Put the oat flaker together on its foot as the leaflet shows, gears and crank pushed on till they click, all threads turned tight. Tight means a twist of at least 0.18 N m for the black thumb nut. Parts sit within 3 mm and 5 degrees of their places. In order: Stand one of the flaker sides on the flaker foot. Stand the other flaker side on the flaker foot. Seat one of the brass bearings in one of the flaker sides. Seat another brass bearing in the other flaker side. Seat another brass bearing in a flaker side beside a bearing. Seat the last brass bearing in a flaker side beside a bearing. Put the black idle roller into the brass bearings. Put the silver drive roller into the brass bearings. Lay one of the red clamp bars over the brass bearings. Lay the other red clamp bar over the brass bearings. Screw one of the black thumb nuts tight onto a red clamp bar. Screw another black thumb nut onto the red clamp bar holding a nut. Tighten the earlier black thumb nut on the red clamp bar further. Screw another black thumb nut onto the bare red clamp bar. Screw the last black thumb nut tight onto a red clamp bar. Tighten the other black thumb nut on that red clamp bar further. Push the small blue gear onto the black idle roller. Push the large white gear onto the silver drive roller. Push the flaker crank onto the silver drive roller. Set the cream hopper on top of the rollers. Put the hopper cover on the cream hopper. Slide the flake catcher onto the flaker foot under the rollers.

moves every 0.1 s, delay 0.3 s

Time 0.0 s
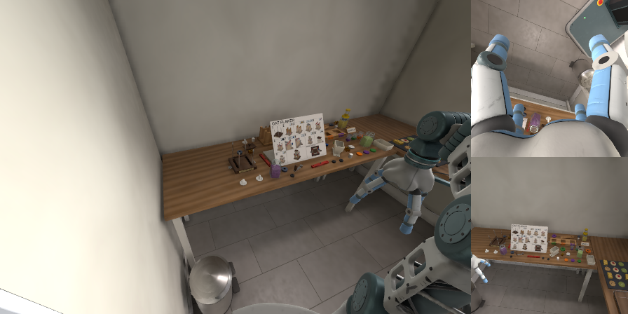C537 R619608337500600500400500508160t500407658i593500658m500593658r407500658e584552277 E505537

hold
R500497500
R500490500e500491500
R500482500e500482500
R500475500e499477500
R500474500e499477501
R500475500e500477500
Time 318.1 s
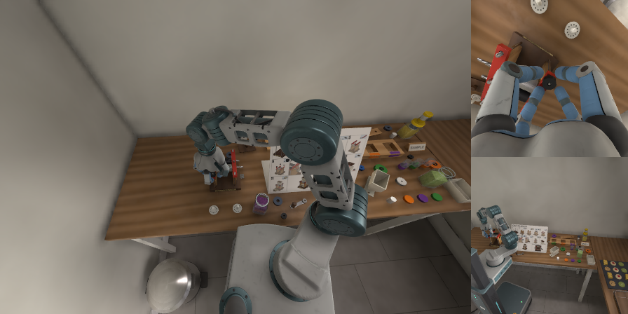C555 R476651337500600500401500513035t500473658i527500658m500527657r473500657e536558306 E510555

R500501501500503500500t500506500i495500500m500495500r505500500
R500501501500508500500i495500500
R499501500500523500500t500500499i495500500r499500499e501505498
R499501500500539500500t500507497i493500497m500490496r509500496
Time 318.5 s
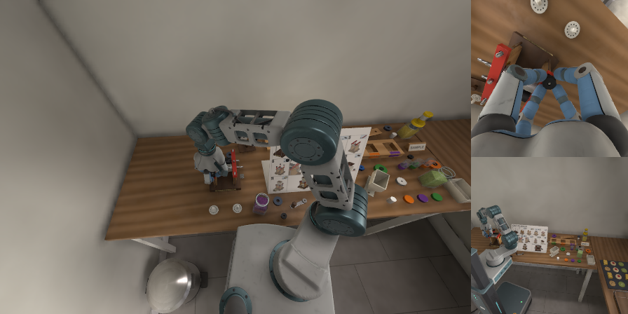C555 R476651337500600500401500514021t500480658i523500658m500520658r480500658e535558306 E510555

R500501500500546500500t500517492i479500488m500476488r524500488
R500501500500547500500t500525486i468500478m500465477r535500478
R500500500500547500500t500525485i467500477m500465476r535500477
R500500500500547500500t500523486i470500479m500467478r533500478
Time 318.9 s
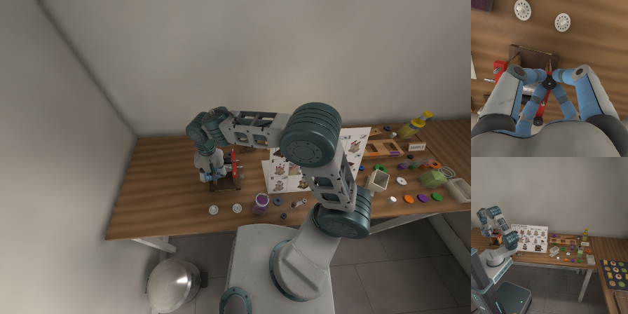C555 R476651337500600500415500552020t500481658i519500658m500519657r480500657e535560306 E510555

R500500500500547500500t500522487i471500480m500468479r531500479
R500500500500545501500t500520489i474500483m500471482r528500482
R500500500500529501500t500516492i480500488m500477487r523500487
hold
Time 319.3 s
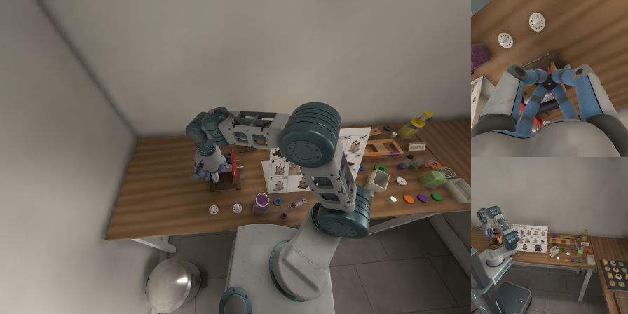C555 R476651337500600500467500595017t500482657i518500657m500518657r482500657e535559306 E510555

Rt500518490i476500486m500473484r526500485
Rt500521489i473500483m500471482r529500482
R499500500500504500500t500522487i471500481m500468479r531500480
R499500500500523500500
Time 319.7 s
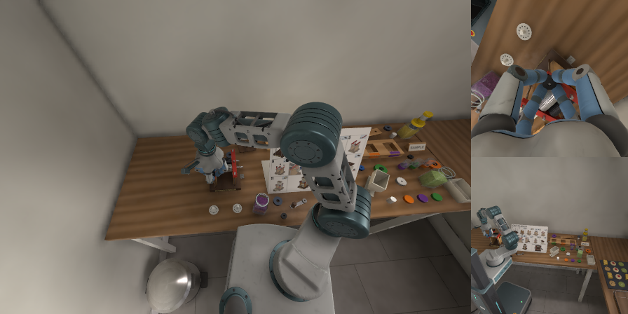C555 R476651337500600500501500600018t500482657i519500657m500518657r482500657e536559306 E510555

R500500500500544500500e501505498
R500500500500554500500
R500500500500552501500
R500499500500534501500t500522487i470500480m500467478r532500479
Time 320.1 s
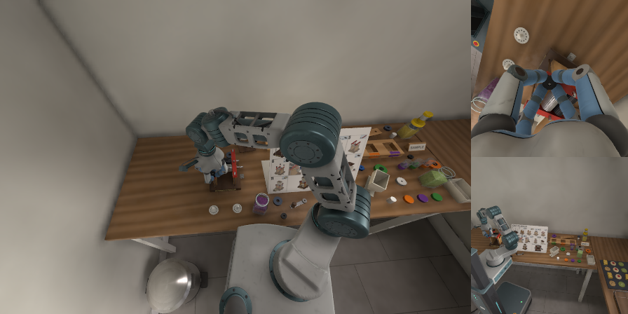C555 R476651337500600500522499597017t500482657i518500657m500518657r482500657e535559306 E510555

hold
hold
R500499500500501500500
hold
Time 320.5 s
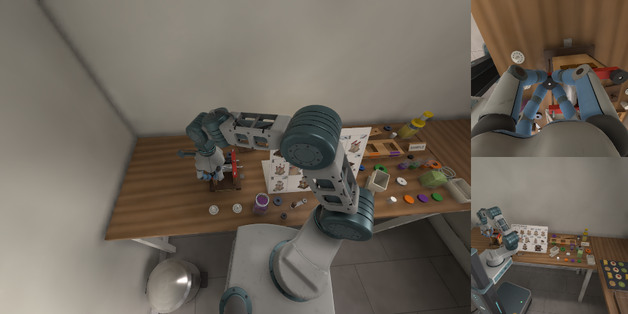C555 R476651337500600500573500568017t500482657i519500657m500518657r482500657e536560305 E510555

R500499500500503500500
R500499500500515500500
R500499500500526500500
R500499500500521501500
hold
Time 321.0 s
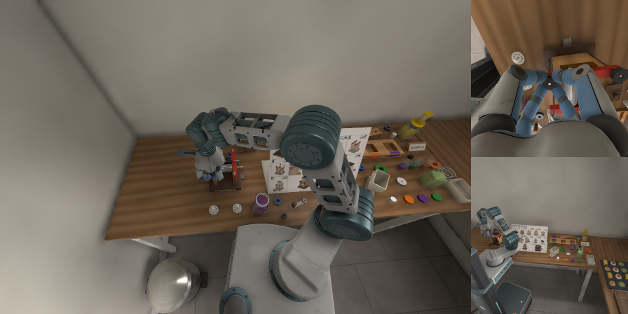C555 R476651337500600500576500565017t500482657i519500657m500518657r482500657e536561305 E510555

R500499500500503500500
hold
hold
hold
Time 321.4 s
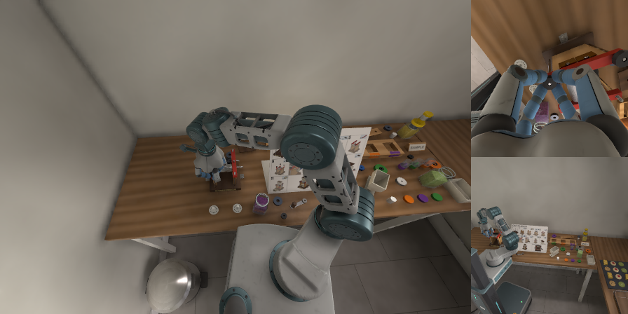C555 R476651337500600500588500547017t500482657i519500657m500518657r482500657e536561305 E510555

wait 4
R499499500500516500500
R499499500500528500500
R500499500500522500500
hold
hold
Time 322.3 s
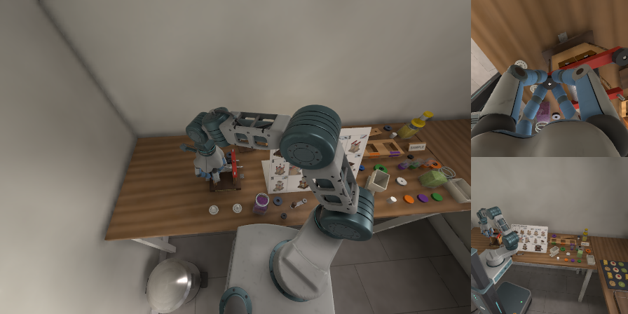C555 R476651337500600500592500540017t500482657i519500657m500518657r482500657e536561306 E510555

hold
R500499500501516501500
R500499500501528501500
R499499500500522500500
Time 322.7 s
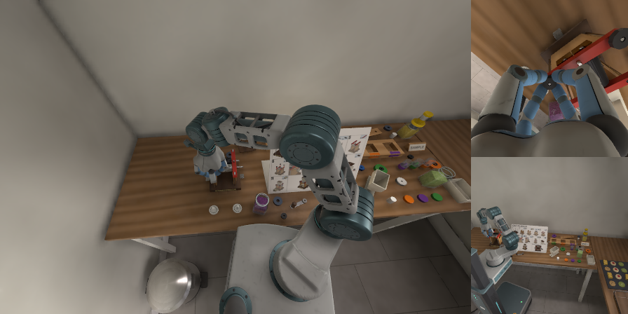C555 R476651337500600500597500523017t500482657i519500657m500518657r482500657e536561306 E510555

hold
hold
hold
Rt500512495i484500492m500482491r518500491
